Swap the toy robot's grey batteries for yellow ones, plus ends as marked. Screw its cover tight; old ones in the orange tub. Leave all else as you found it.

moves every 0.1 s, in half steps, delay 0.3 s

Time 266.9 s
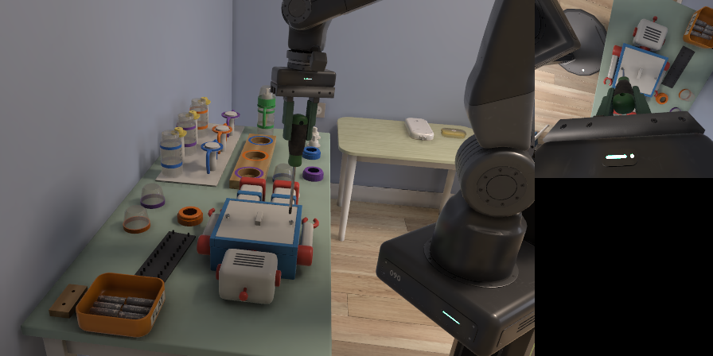C527 R517584457498599489411494456031e588476429

R502498496509388505500
R502500496509388505500
R501500494506386505500
R501498494504386505500
R501498494504388502500
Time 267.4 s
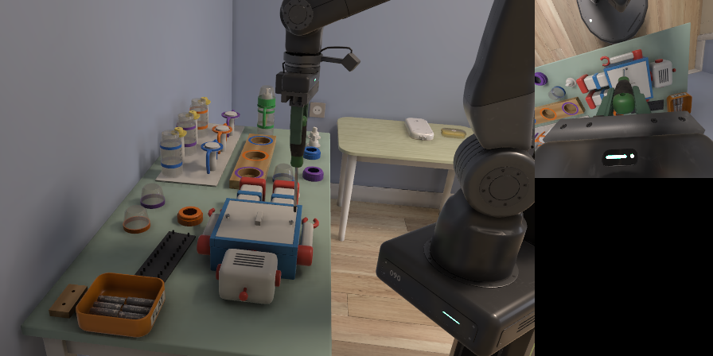C527 R517584456501600498493498400031e589476428

R501500494500388500500
R501500494500388500500
R501500494500388500500
R504498493500386500500
R502498492500386500500
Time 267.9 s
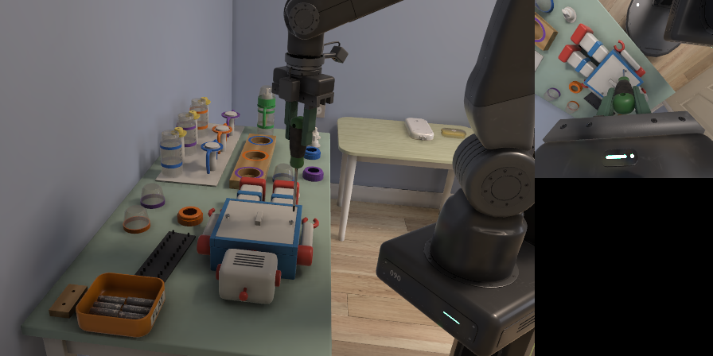C527 R517584455500600500582500443031e590475428

R501498494500386500500
R501500494500388500500
R501500494500388500500
R501500494500390500500
R503502495500406500500
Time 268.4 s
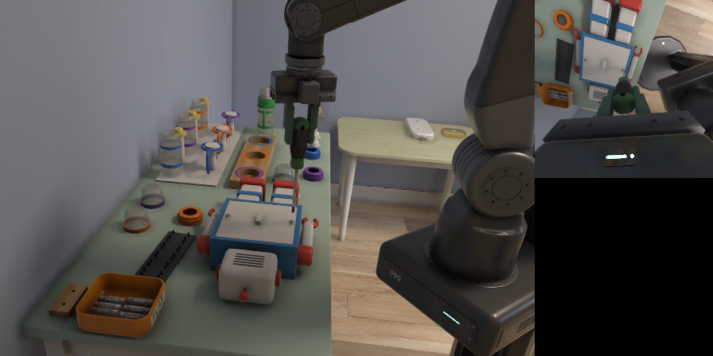C527 R518584453501600500591499542031e591475428

R502506496499430502500
R502504496499460502500
hold
hold
hold
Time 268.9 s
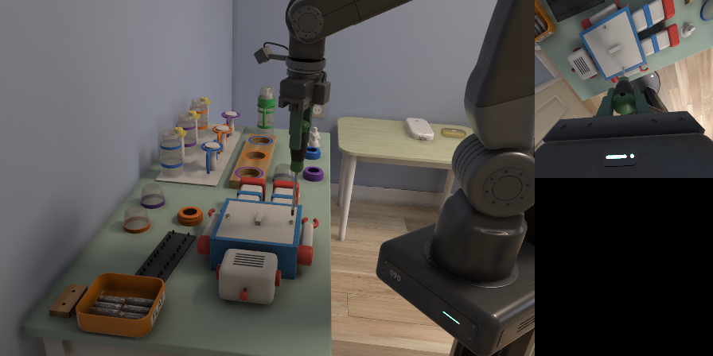C527 R518585452500600500539500592031e591475428

hold
R500500500
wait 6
R500508500
R498514499
R499516497
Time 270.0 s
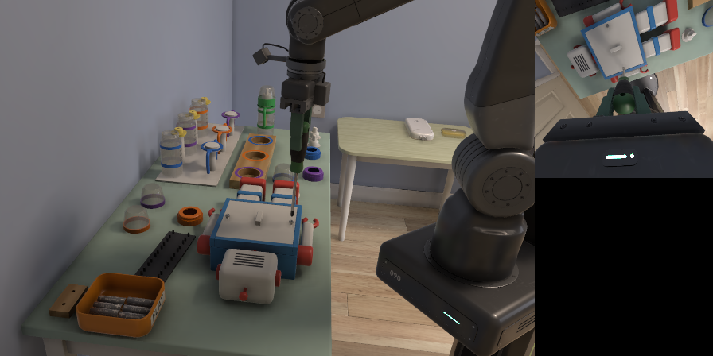C527 R518585452500600500538500592031e591475428

R501514498501506498500
R501512498501546498500
R499512497500590500500
R500512496500614500500
R499512497500618500500
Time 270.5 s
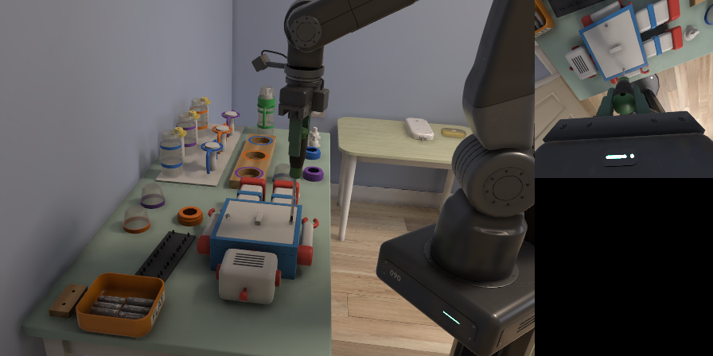C527 R517588452500600500550500587031e588476428

R499512497500618500500
R499512497500618500500
R499512497500618500500
R498512499498620499500
R498512499498620499500
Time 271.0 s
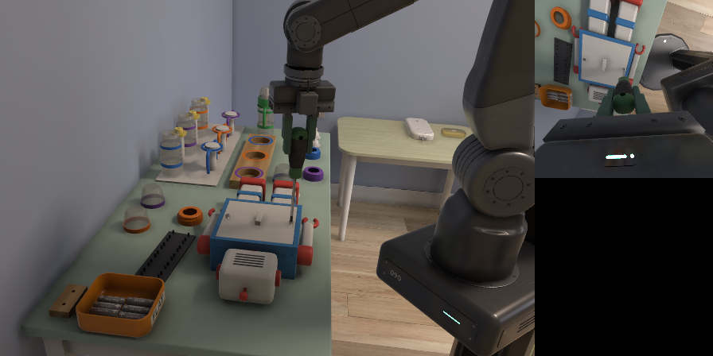C527 R517588452500600500600500499031e588476428

R498512499498618499500
R498512499500618500500
R498512499500610500500
R498512499500570500500
R501512498497528501500
